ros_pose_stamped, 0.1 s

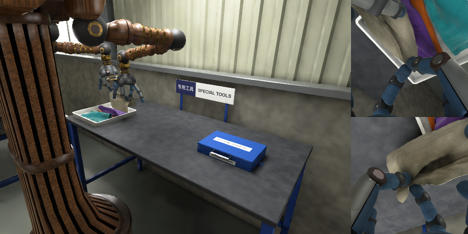R 485 122 164, 6 1 -100, 94 34 6, 0, tips 0 -10 175, 116 0 177, 0 10 174, -116 0 177. L 474 310 200, 6 0 -100, -97 -23 -6, 0, tips 0 7 175, 116 0 177, -1 -10 172, -116 0 177. Base. Camera -353 -1090 579, 69 63 -36, 68 -74 1
right_pose: {position: {x: 0.4851, y: 0.1222, z: 0.1637}, orientation: {x: 0.574, y: 0.818, z: 0.021, w: 0.020}}
right_gripper: {position: 0.0000}
right_thumb: {thumb_x: 0.0000, thumb_y: -0.0095, thumb_z: 0.1748}
right_index: {index_x: 0.1156, index_y: 0.0000, index_z: 0.1767}
right_middle: {middle_x: 0.0003, middle_y: 0.0099, middle_z: 0.1740}
right_ring: {ring_x: -0.1161, ring_y: 0.0000, ring_z: 0.1766}
left_pose: {position: {x: 0.4737, y: 0.3102, z: 0.1998}, orientation: {x: -0.784, y: 0.620, z: -0.023, w: 0.021}}
left_gripper: {position: 0.0000}
left_thumb: {thumb_x: 0.0000, thumb_y: 0.0067, thumb_z: 0.1749}
left_index: {index_x: 0.1158, index_y: 0.0000, index_z: 0.1769}
left_middle: {middle_x: -0.0007, middle_y: -0.0096, middle_z: 0.1723}
left_ring: {ring_x: -0.1159, ring_y: 0.0000, ring_z: 0.1771}
base: {forward: 0.0000, left: 0.0000, turn_left: 0.000}

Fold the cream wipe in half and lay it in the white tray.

right_pose: {position: {x: 0.4661, y: 0.1666, z: 0.1639}, orientation: {x: 0.571, y: 0.821, z: 0.027, w: 0.019}}
right_thumb: {thumb_x: 0.0000, thumb_y: 0.0078, thumb_z: 0.1627}
right_index: {index_x: 0.1161, index_y: 0.0000, index_z: 0.1762}
right_middle: {middle_x: 0.0003, middle_y: -0.0162, middle_z: 0.1545}
right_ring: {ring_x: -0.1162, ring_y: 0.0000, ring_z: 0.1762}
left_pose: {position: {x: 0.4547, y: 0.3547, z: 0.1998}, orientation: {x: -0.784, y: 0.620, z: -0.021, w: 0.026}}
left_thumb: {thumb_x: 0.0000, thumb_y: -0.0114, thumb_z: 0.1618}
left_index: {index_x: 0.1157, index_y: 0.0000, index_z: 0.1770}
left_middle: {middle_x: 0.0003, middle_y: 0.0119, middle_z: 0.1571}
left_ring: {ring_x: -0.1158, ring_y: 0.0000, ring_z: 0.1772}
base: {forward: 0.0000, left: 0.0001, turn_left: 0.000}
